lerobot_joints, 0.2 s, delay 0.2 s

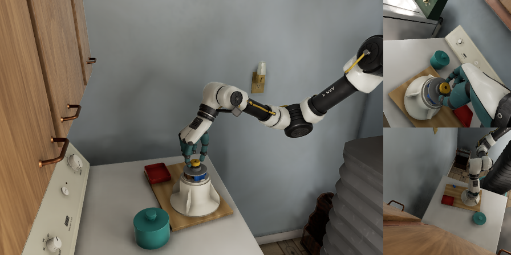R joints 13 37 109 49 -82 -12, 479 -341 166, 0 0 -100, 90 44 0, 23, tips 15 20 125, 15 74 126, 6 43 73, -10 41 62, -22 40 57. Torso joints 459. Base. Camera 693 427 634, -23 -88 -40, -97 26 0
{"j1.pos": 13.3, "j2.pos": 36.8, "j3.pos": 109.4, "j4.pos": 49.2, "j5.pos": -82.5, "j6.pos": -11.7, "grip.pos": 24, "thumb_x.pos": 15.1, "thumb_y.pos": 20.2, "thumb_z.pos": 124.6, "index_x.pos": 14.9, "index_y.pos": 73.6, "index_z.pos": 125.5, "middle_x.pos": 6.4, "middle_y.pos": 43.3, "middle_z.pos": 72.8, "ring_x.pos": -10.3, "ring_y.pos": 40.9, "ring_z.pos": 62.2, "little_x.pos": -22.2, "little_y.pos": 39.8, "little_z.pos": 57.0, "t1.pos": 458.7, "forward.pos": 0.0, "left.pos": 0.0, "turn_left.pos": 0.0}

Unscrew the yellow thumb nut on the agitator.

{"j1.pos": 14.1, "j2.pos": 16.3, "j3.pos": 112.0, "j4.pos": 1.8, "j5.pos": -91.7, "j6.pos": 24.3, "grip.pos": 24, "thumb_x.pos": 15.3, "thumb_y.pos": 20.4, "thumb_z.pos": 124.6, "index_x.pos": 14.9, "index_y.pos": 73.4, "index_z.pos": 125.6, "middle_x.pos": 6.4, "middle_y.pos": 43.6, "middle_z.pos": 73.1, "ring_x.pos": -10.2, "ring_y.pos": 40.8, "ring_z.pos": 65.0, "little_x.pos": -21.7, "little_y.pos": 39.5, "little_z.pos": 58.2, "t1.pos": 458.7, "forward.pos": 0.0, "left.pos": 0.0, "turn_left.pos": 0.0}
